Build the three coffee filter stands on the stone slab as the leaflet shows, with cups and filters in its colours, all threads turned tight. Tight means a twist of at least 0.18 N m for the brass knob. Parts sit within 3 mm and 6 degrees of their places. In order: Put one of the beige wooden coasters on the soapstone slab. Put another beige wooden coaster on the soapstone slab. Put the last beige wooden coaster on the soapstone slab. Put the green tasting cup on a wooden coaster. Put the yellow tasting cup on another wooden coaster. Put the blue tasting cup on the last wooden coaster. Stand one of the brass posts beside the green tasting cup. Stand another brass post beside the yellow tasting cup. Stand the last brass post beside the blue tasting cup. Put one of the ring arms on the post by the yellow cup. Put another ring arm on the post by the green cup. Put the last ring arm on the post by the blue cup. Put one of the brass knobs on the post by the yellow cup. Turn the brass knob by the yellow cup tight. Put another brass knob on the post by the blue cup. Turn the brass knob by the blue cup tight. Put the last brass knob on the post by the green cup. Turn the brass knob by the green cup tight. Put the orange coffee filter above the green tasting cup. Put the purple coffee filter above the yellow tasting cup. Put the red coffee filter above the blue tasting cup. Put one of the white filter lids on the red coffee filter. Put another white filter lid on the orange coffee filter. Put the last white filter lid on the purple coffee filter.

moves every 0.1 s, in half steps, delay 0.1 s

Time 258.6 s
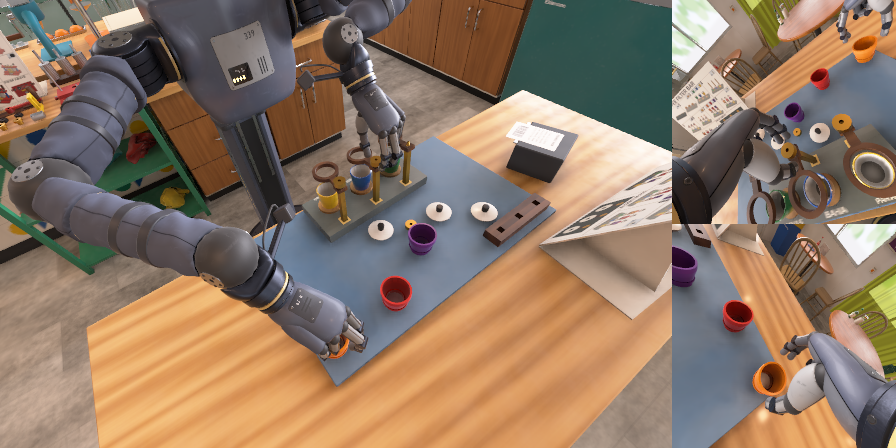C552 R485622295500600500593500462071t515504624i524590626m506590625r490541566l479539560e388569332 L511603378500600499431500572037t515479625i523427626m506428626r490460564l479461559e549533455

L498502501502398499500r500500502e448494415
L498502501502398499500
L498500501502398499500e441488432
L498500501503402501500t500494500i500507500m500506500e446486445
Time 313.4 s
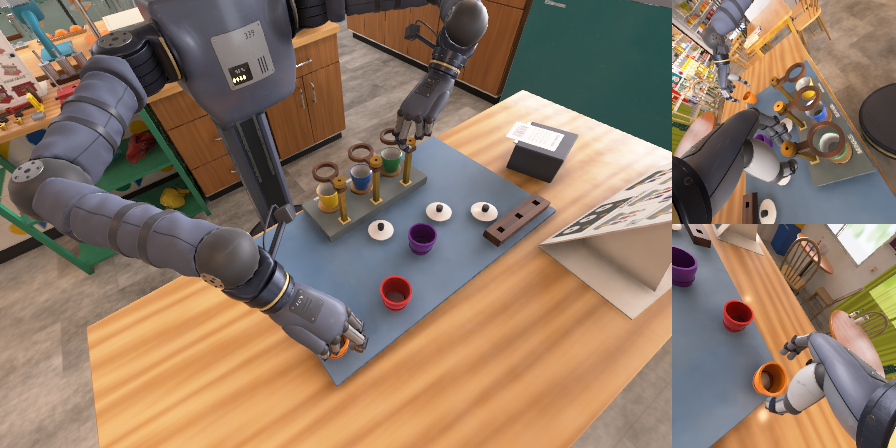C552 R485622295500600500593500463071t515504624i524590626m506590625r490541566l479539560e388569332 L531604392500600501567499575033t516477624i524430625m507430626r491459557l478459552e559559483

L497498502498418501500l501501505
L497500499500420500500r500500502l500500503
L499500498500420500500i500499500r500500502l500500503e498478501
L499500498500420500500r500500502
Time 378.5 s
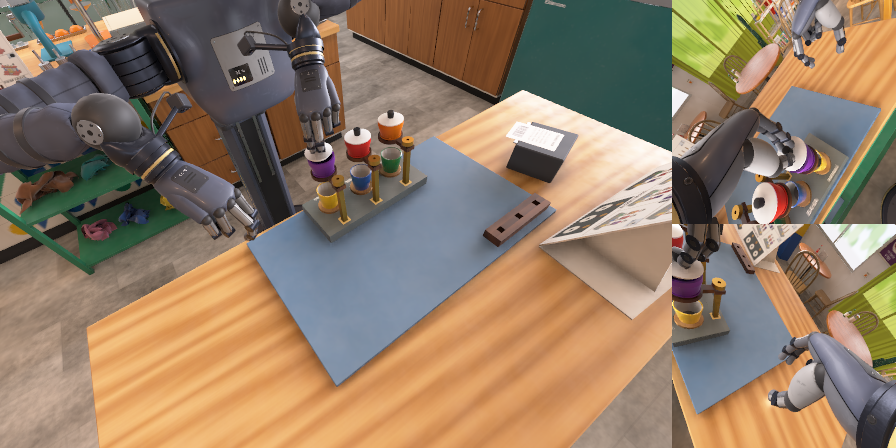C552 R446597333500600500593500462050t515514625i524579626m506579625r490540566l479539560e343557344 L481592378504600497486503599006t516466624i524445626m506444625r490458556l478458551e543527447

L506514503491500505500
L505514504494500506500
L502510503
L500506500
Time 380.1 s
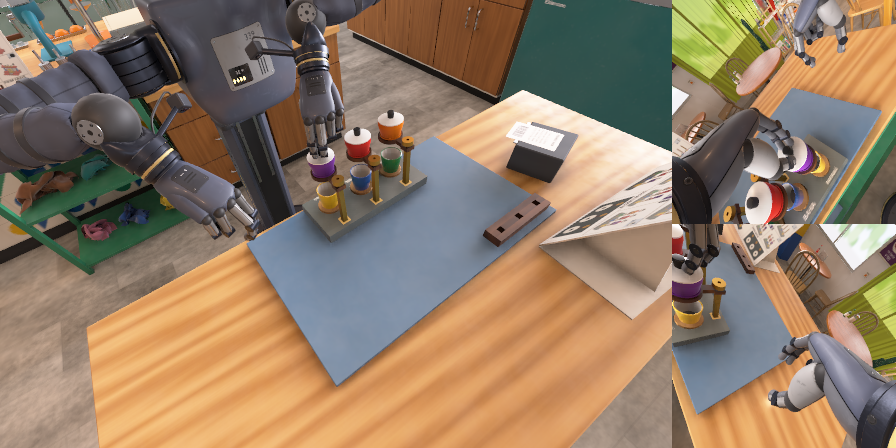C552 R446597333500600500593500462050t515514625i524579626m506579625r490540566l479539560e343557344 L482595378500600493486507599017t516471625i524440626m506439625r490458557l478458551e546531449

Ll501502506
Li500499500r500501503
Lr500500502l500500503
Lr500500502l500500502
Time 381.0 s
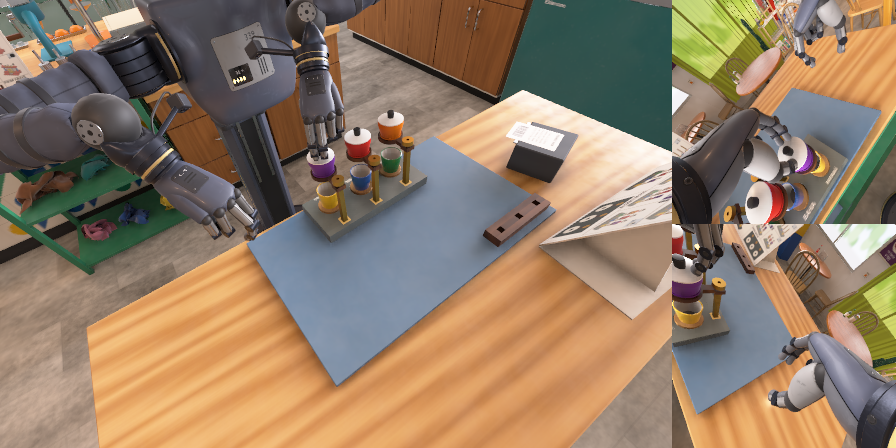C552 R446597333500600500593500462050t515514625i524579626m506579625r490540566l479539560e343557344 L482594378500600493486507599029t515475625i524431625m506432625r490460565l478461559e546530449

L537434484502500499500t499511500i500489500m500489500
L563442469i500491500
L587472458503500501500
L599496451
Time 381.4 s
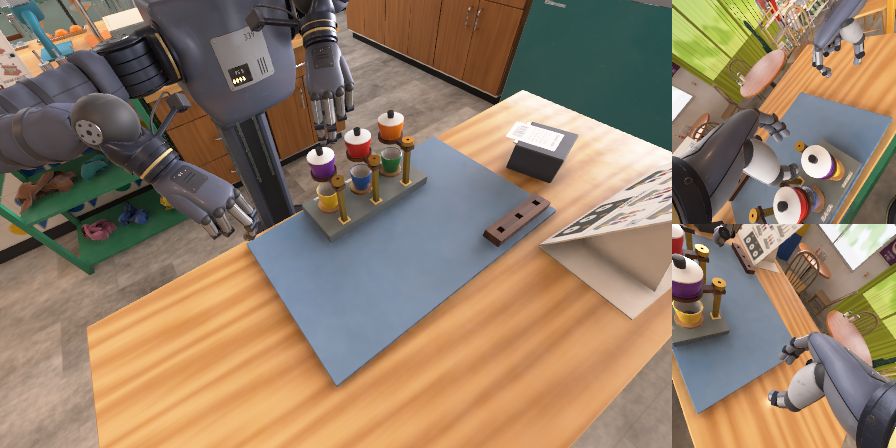C552 R446597333500600500593500462050t515514625i524579626m506579625r490540566l479539560e343557344 L489581375501600493486507599047t515484625i524422625m506422625r490460566l478461559e546526456

L602502450503500501500
L602500450e510518510
L601498451502500499500
L602498452503500498500
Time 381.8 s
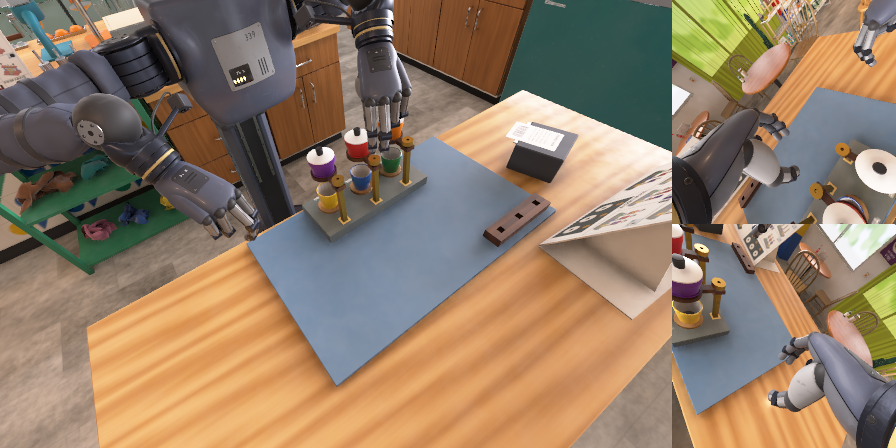C552 R446597333500600500593500462050t515514625i524579626m506579625r490540566l479539560e343557344 L511581364500600496486504599050t515485625i524421625m506421625r490460566l478461559e550532460

L603502451
L599506451502500499500
L594514454502500499500
L579528460e497524474
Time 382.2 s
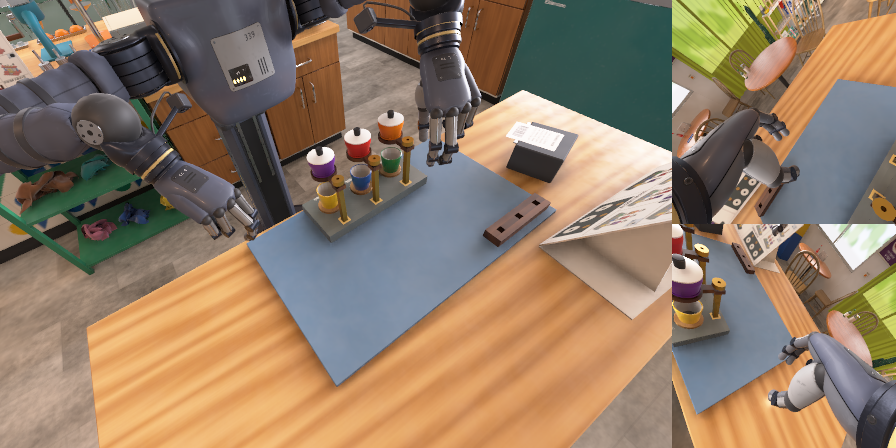C552 R446597333500600500593500462050t515514625i524579626m506579625r490540566l479539560e343557344 L533581354500600499486501599050t515485625i524421625m506421625r490460566l478461559e551537457

L560544469500500500500e497524474
L541552479
L525552488
L513542495
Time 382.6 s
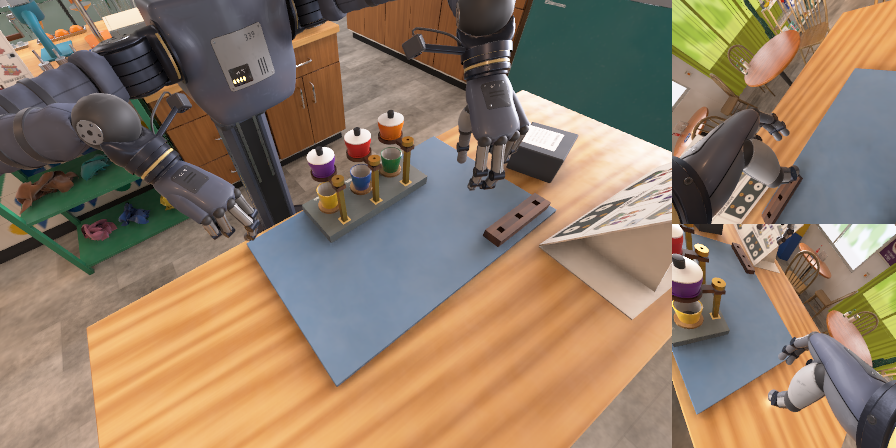C552 R446597333500600500593500462050t515514625i524579626m506579625r490540566l479539560e343557344 L547589347500600500487500599050t515485625i524421625m506421625r490460566l478461559e551543451

L504528500
L501516502502498499500
L500506500
hold
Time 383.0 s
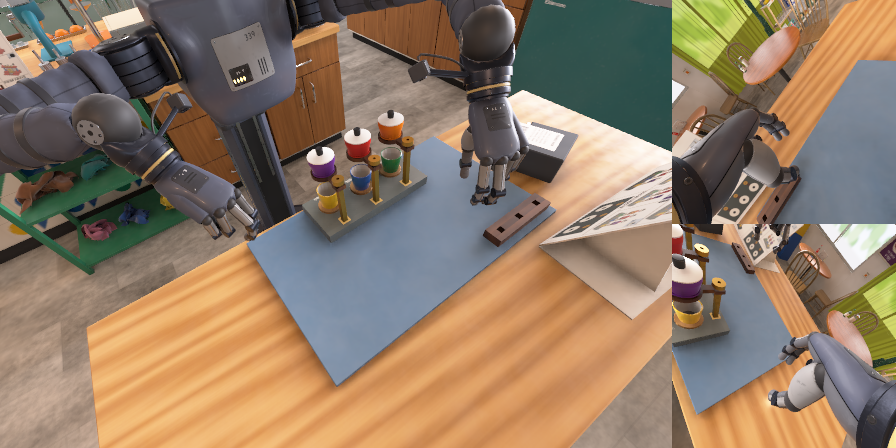C552 R446597333500600500593500462050t515514625i524579626m506579625r490540566l479539560e343557344 L549596346500600500486500599050t515485625i524421625m506421625r490460566l478461559e551546450

L500500500
hold
hold
hold
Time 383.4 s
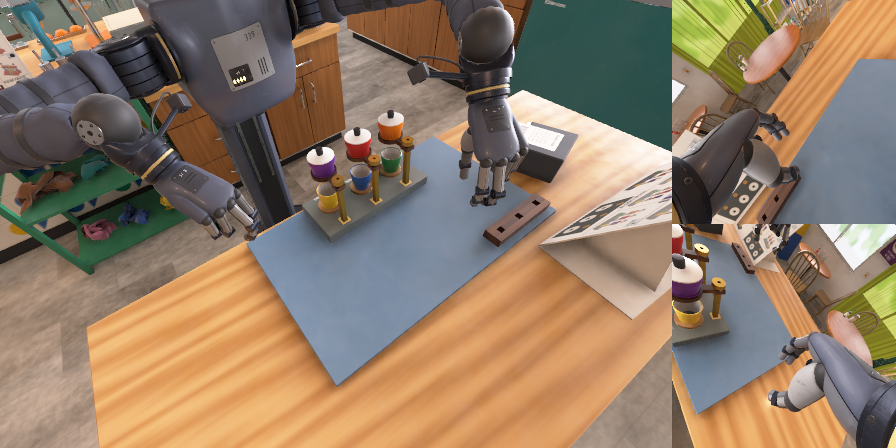C552 R446597333500600500593500462050t515514625i524579626m506579625r490540566l479539560e343557344 L549597346500600500486500599050t515485625i524421625m506421625r490460566l478461559e551546450

hold
hold
hold
hold
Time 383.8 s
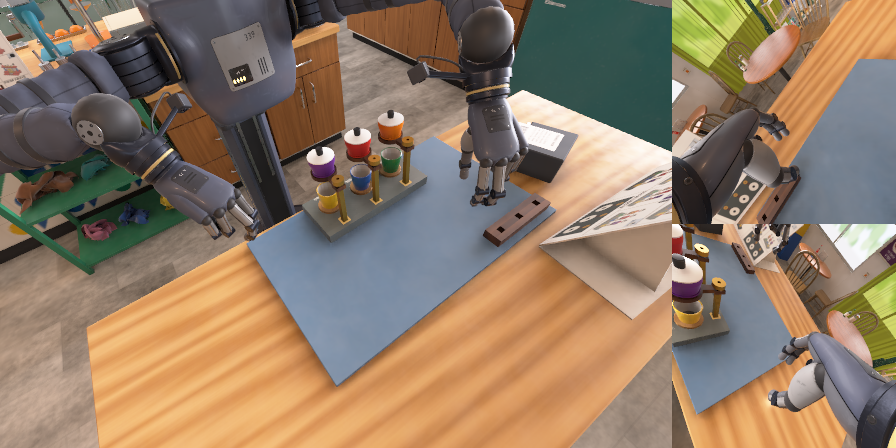C552 R446597333500600500593500462050t515514625i524579626m506579625r490540566l479539560e343557344 L549596346500600500486500599050t515485625i524421625m506421625r490460566l478461559e551546450

done
